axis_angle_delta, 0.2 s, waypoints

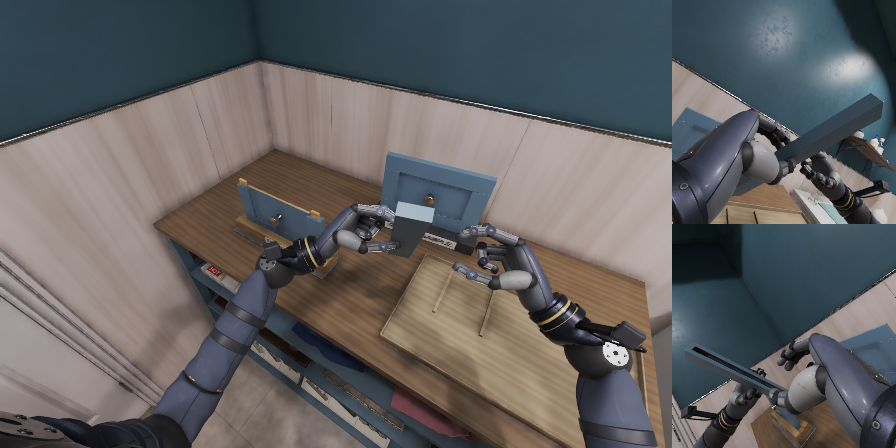R 495 -88 305, 1 100 -1, 88 -1 47, 36, tips 15 22 124, 23 72 126, 6 72 125, -10 39 65, -22 39 59. L 500 25 308, -2 -100 0, -85 2 -53, 14, tips 15 -32 124, 24 -60 125, 6 -61 125, -10 -43 56, -22 -42 51. Base. Head 16 43. Camera 130 22 666, 70 20 -68, 28 -96 0

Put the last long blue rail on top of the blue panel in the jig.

right position: -1.8 -4.7 -1.0; rotation: -0.36 0.88 -0.31 4.8; thumb: 0.0 0.0 0.0; index: 0.0 0.0 0.0; middle: 0.0 0.0 0.0; ring: 0.0 0.0 0.0; little: 0.0 0.0 -0.1
left position: 0.5 1.7 0.5; rotation: 0.98 0.10 0.18 5.7; gripper: 0.0; thumb: 0.2 -2.0 -0.7; index: -0.2 1.0 -0.3; middle: -0.1 1.0 -0.4; ring: 0.0 0.0 0.0; little: 0.1 0.2 0.1
base: 0.0 0.0 0.0
